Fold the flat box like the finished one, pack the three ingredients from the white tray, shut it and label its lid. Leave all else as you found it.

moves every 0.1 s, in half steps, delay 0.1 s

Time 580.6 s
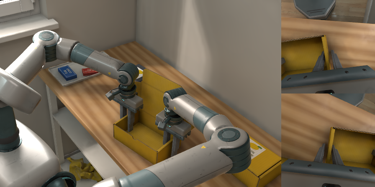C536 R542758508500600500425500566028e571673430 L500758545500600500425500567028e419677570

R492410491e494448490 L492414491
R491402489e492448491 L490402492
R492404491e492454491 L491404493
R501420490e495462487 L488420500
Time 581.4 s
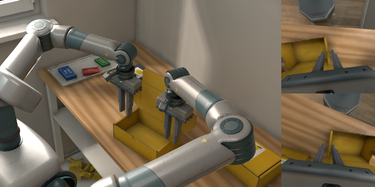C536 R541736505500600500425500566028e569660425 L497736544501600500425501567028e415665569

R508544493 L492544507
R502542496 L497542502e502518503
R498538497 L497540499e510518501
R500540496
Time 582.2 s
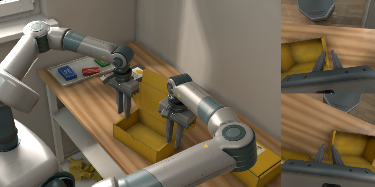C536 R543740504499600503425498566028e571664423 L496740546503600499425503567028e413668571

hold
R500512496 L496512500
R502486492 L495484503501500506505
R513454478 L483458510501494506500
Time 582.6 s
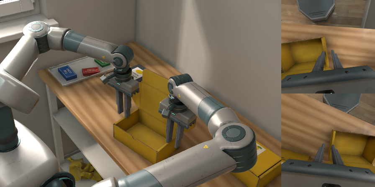C536 R543740504499600502425498566028e571664423 L496740546502600499425503566028e413668571

R524424458e500456461 L469438518502486503513
R542418429e510456427 L441442530503474501500
R556434406499500498512 L417466544503464501511
R574456401 L405494559500456500500e405500517
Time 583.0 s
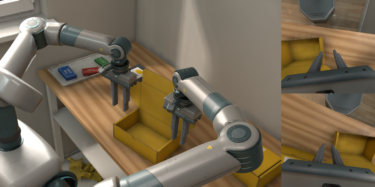C536 R548730497500600501425500566028e572659417 L490732550501600500420501560056e409664571

R581468405500502500521 L403506567500452500510e397504515
R582470419 L400508575500450500500
R571472432499500498508 L401506580501452502506
R558474449 L401504589501452502500
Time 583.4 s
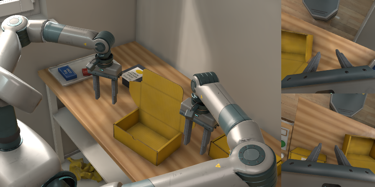C536 R561725483500600501426499567065e575658400 L475733561501600500407501536073e392664573

R544480465 L405506598501454502500
L410504607500454500500e416520499
R513496490 L416504613500456500500e428516496
L420500617500458500500e441512495
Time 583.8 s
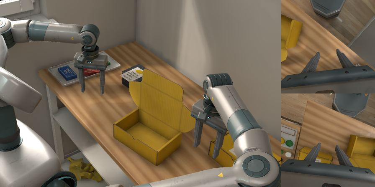C536 R568722477500600500425500566064e576659392 L460734577501600500401501511072e376667574

L424500619501460502503
L427498620501462502500
L430500621501462502500
L430500621503462501500
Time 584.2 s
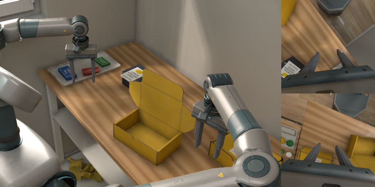C536 R568722477501600500425500566064e576659392 L448734596500600499401500488075e366669573

L430500621503462501500
L428500622503462501500e498506501
L430500621503464501500e508502502
L431504620503464501500
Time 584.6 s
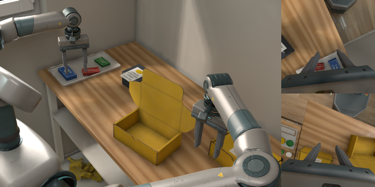C536 R568722477501600500425500566064e576659392 L436734616500600499406500467075e363672573

L434508616503468501500
L441514605503472501500
L449514591503476501500
L460514570503482501500
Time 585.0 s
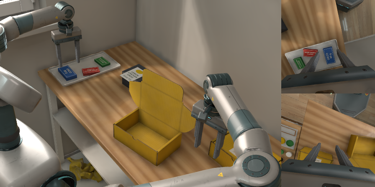C536 R568722477501600500425500566064e576659392 L426736635500600499413500451075e366673574

L472508551503486501500
L483506531
hold
hold
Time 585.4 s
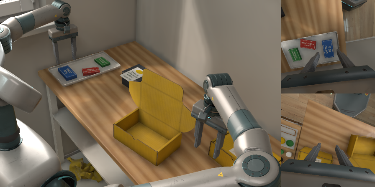C536 R568722477501600500425500566064e576659392 L421738644500600499417500444075e371674575

hold
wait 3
R500498496 L500496496
L501494495
hold
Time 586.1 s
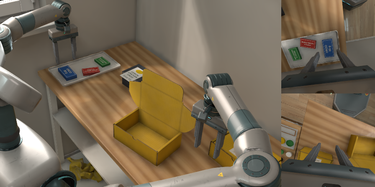C536 R568722477501600500425500566064e576659392 L421738644500600500417500444075e371674575

hold
L501498497
hold
hold
L498518497
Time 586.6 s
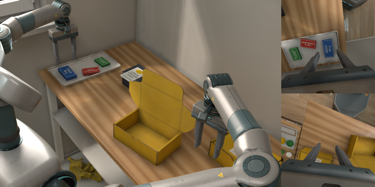C536 R568722477501600500425500566064e576659392 L421738644500600500417500444075e371674575

L498538497
L498564497
L498578497
L498576497
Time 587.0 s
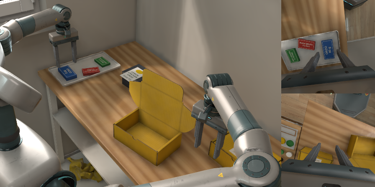C536 R568722477501600500425500566064e576659392 L421744644500600500417500444075e370677575

L498568497
L498550497
L498538497
L498522497
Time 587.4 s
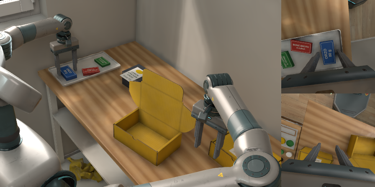C536 R568722477501600500425500566064e576659392 L421755644500600500417500444075e369682575

L501510497
hold
hold
L501498497500500500496
hold
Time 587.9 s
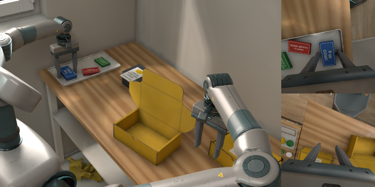C536 R568722477501600500425500566064e576659392 L421758644500600500417500444075e369683575

L499498498500500500496
hold
L499498498500500500496
hold
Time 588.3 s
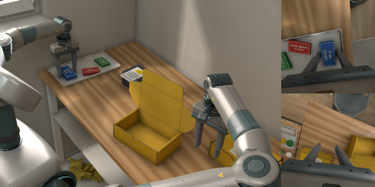C536 R568722477501600500425500566064e576659392 L421758644500600500417500444069e369683575

L498498497500500500496
hold
L498498497500500500496
hold
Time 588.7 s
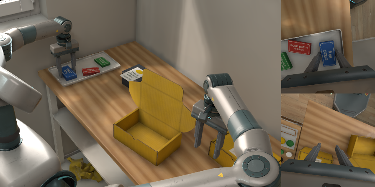C536 R568722477501600500425500566064e576659392 L421758644500600500417500444060e369683575

L501498497500500500496
hold
L501498497500500500496
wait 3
L499484498e509488499
L499458498
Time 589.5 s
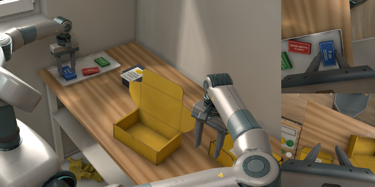C536 R568722477501600500425500566064e576659392 L421758644500600500417500444055e369683575

L499430498
L501412497
R500498496 L501414497
L501428497
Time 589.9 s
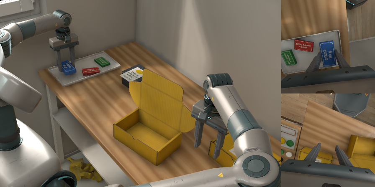C536 R568722477501600500425500566064e576659392 L421748644500600500417500444055e369679575

L499450498
L499470498
hold
hold
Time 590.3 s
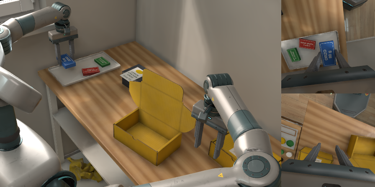C536 R568722477501600500425500566064e576659392 L421740644500600500417500444055e370675575

hold
L505474488500502500500
L512456474500506500500
L531454442502518499500
L547468411500530500500
